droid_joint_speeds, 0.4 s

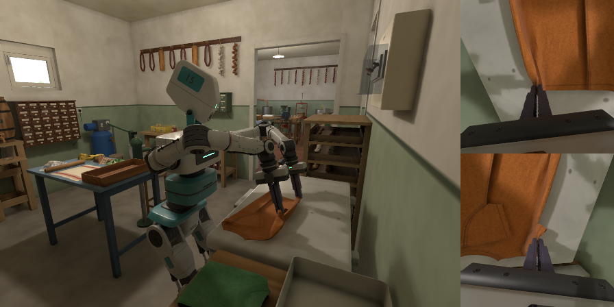R joints 117 18 -114 92 -83 73 -23, 541 -83 945, 30 -7 -95, 95 6 30, 4. L joints 108 41 -111 96 -89 68 -46, 559 202 898, 27 -5 -96, -95 17 -28, 5. Torso joints 302. Base. Camera 764 -909 1388, -46 85 -24, 88 48 -1

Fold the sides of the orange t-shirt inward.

[0.26, -0.08, -0.04, 0.66, -0.25, 0.05, 1.09, 0.95, 0.09, 0.28, -0.08, 0.54, -0.41, -0.20, 0.37, 0.95, 0.000, 0.000, 0.000, 0.000]
